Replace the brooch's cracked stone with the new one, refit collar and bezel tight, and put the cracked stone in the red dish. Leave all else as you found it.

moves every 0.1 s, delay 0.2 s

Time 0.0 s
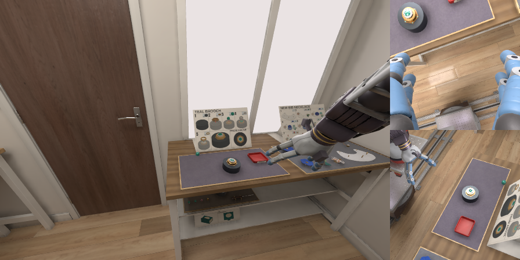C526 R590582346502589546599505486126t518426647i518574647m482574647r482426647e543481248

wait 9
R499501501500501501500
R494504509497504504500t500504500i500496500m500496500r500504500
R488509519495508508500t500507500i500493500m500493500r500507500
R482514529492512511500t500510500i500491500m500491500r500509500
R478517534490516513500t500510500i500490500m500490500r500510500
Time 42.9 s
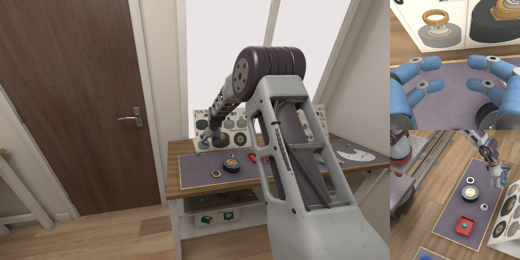C526 R522614433495591541599500513032t518476631i518524631m482524631r482476631e537510325

R474529503500496501500
R488527501
R498518500
hold
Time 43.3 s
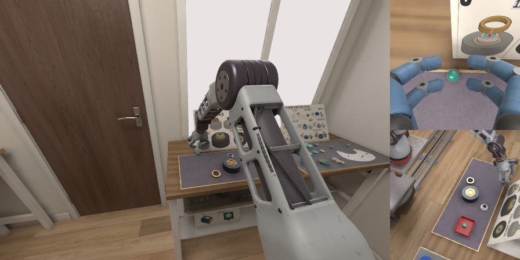C526 R505621434491591541598500522032t518476631i518524631m482524631r482476631e529516329

hold
hold
R499511500
R499520501
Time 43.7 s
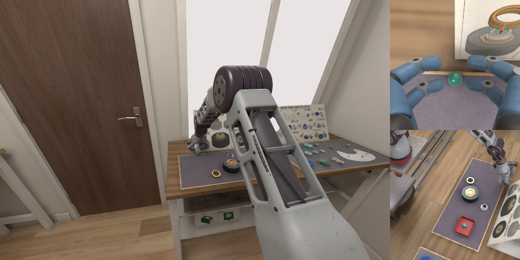C526 R504626434491591541598500522032t518476631i518524631m482524631r482476631e528518331

R499522500
R500512500t500502500i500498500m500498500r500502500
R500507500t500506500i500495500m500495500r500505500
R500504500i500495500m500495500
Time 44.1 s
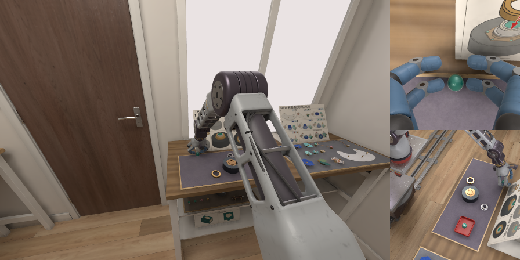C526 R504632435490591541598500522032t518476631i518524631m482524631r482476631e527521333

R500501500i500495500m500495500r500505500
Rt500502500i500496500m500499500r500501500
Rt500502500
Rt500498500i500499499m500497499r500503499
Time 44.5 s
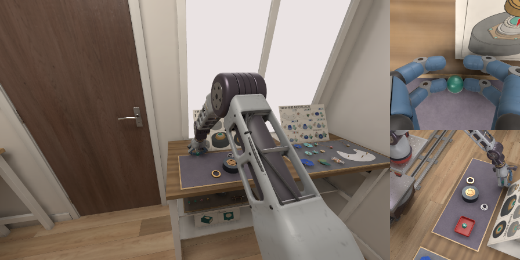C526 R504634435490591541598500522021t518481631i518518631m482519631r482480631e527522334

Rt500500498i500496497m500494497r500506497
Rt500502498i500494497m500491496r500509496
R500499500
R500495500
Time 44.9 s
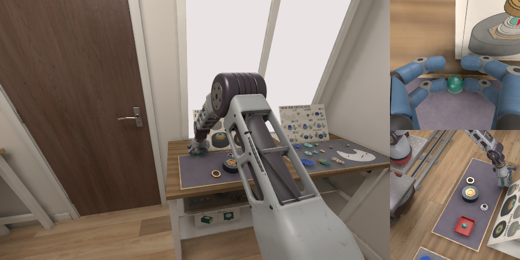C526 R504634435490591541598500522017t518482629i518515629m482519630r482481630e527522334

R500489500
R500479500
R501470499
R506461496
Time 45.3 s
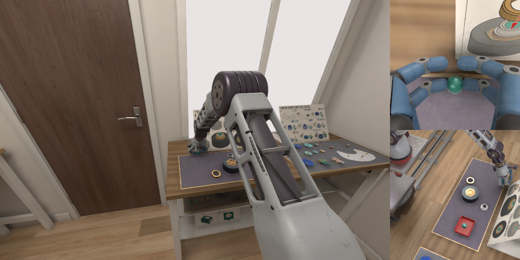C526 R504631435490591541598500522011t518484629i518511628m482518630r482481630e528521333

R514460492500501500500
R527469484500504500500
R537483478500506500500
R543493473500506500500
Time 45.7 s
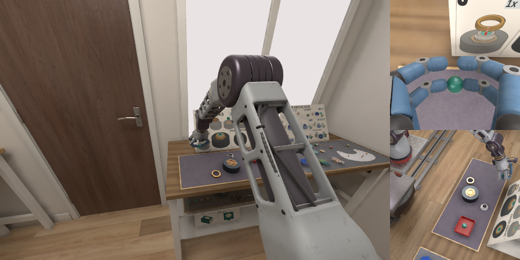C526 R508616432491590542598500521011t518484629i518511628m482518630r482481630e530513327

R544498473500506500500
R545500473499507500500
R544501473499507499500
R544500473500507499500
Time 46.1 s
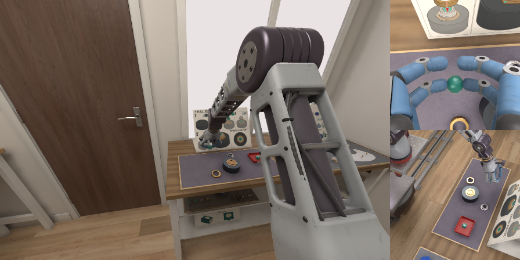C526 R525613422494590543599501512011t518484629i518511628m482518630r482481630e537504318

R544500472500508500500
R543500473499508500500
R539501476499507500500
R528508483499505499500
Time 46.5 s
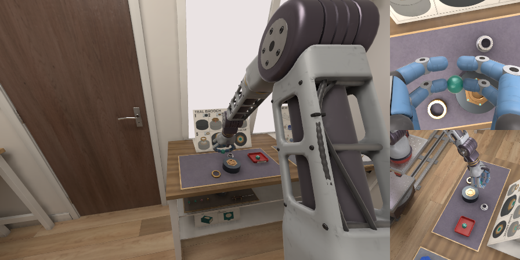C526 R544613411499590543600501502011t518484629i518511628m482518630r482481630e545498311

R516513490500504499500
R506511496
hold
R501501500
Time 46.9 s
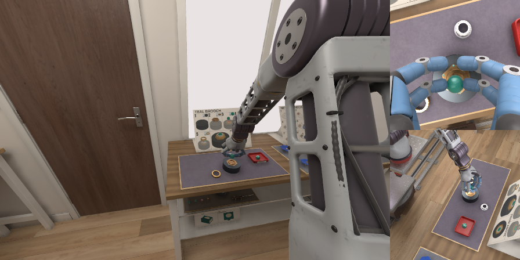C526 R554616405502590543600500495011t518484629i518511628m482518630r482481630e549496307

hold
hold
R500507501
R500514501
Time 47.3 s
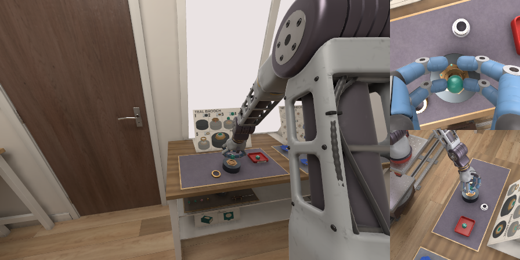C526 R554617404503590543600500495011t518484629i518511628m482518630r482481630e549497308

R500515500
R500510500
R500509500
R500508500r500507497
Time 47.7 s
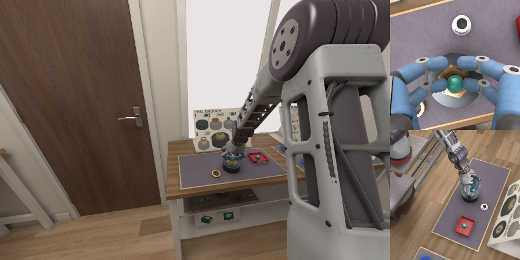C526 R554621405503590543600500495011t518484629i518511628m482518630r482481630e549498310

Rt500498501i500503501m500496498r500504498
Rt500494501i500509502m500502499r500499499
Rt500492502i500513503m500506501r500495501
hold
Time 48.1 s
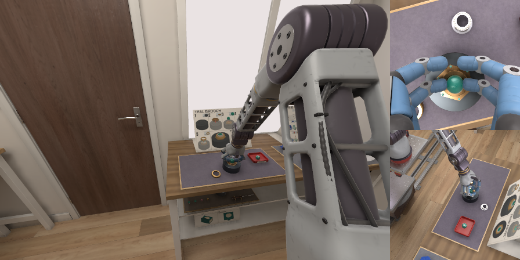C526 R554624405503590543600500495013t518483629i518512628m482518630r482481630e549499312

Rm500505501r500496501
Rm500502500
hold
Rr500498500
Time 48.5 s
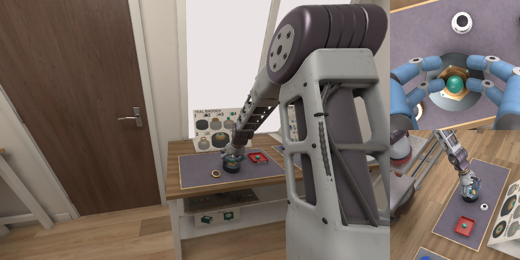C526 R554624405503590543600500495031t518476631i518523631m482523631r482477631e549499312

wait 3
R500497500
R500492500
R500483501r500501500
R500478504t500499500i500502500m500502500r500499500
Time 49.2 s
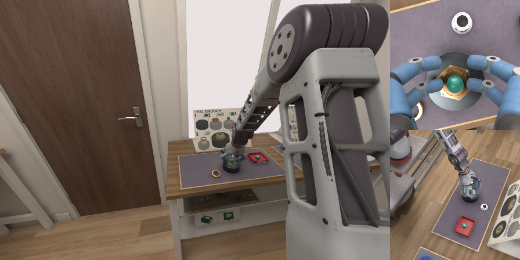C526 R554624405503590543600500495032t518476631i518524631m482524631r482475630e549499312

R503479519t500495500i500506500m500505500r500496500
R507485535t500492500i500508500m500508500r500493500
R510493547499501500500t500494500m500506500
R511500550499502501500
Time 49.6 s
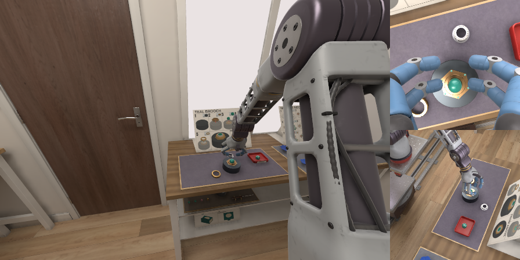C526 R555616408503590543600500495036t518474631i518526631m482526631r482474631e549497309

R509515545
R508526535
R504531520
R502527508
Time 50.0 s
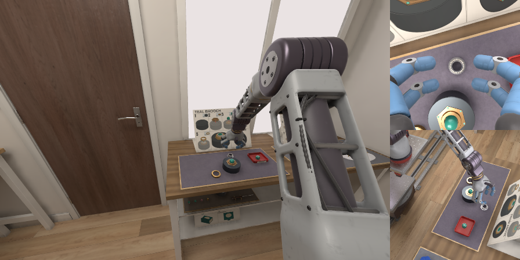C526 R559616426502591541600501493048t518468631i518532631m482532631r482468631e551507322

R500516501
hold
hold
hold
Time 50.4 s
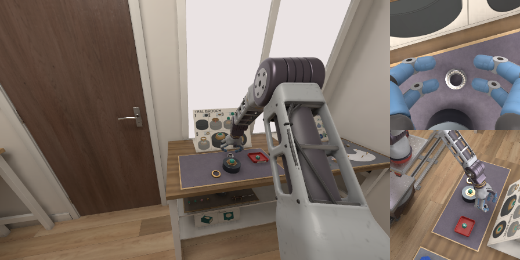C526 R560627432503591542600501493048t518468631i518532631m482532631r482468631e552514329

R500511500
R500520500
R500522500
R500513500t500501500i500498500m500498500r500502500
R500507500t500505500i500495500m500495500r500505500
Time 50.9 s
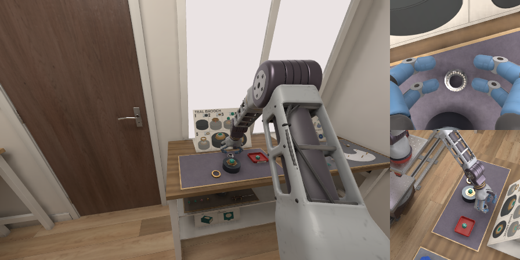C526 R560631432503591542600500493048t518468631i518532631m482532631r482468631e552516331

R500503500t500508500i500492500m500491500r500508500
Rt500507500i500495500m500495500r500505500
Ri500495500m500495500r500505500
Rt500502500i500495500m500495500r500505500
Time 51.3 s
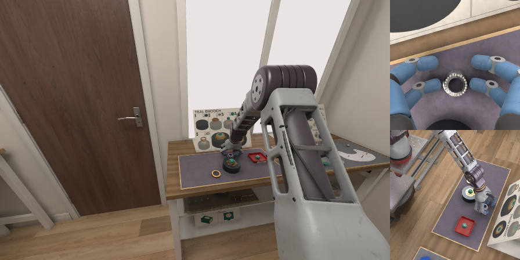C526 R560634432503591542600500493039t518473631i518528631m482527631r482472631e552518332

hold
Rt500502500m500500499r500500499
R500501500t500499500m500497499r500503499
R500500500t500501498i500496498m500494497r500506497
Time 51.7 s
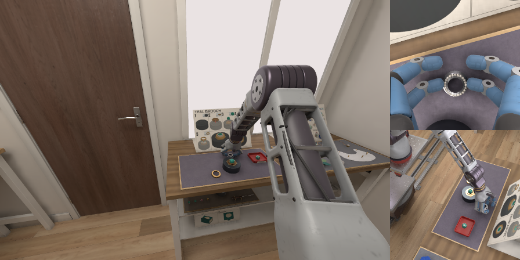C526 R560634432503591542600500493029t518477631i518522631m482524631r482476631e552518332

R500495500t500502498i500493497m500491497r500509497
R500489500
R500478500
R500470499
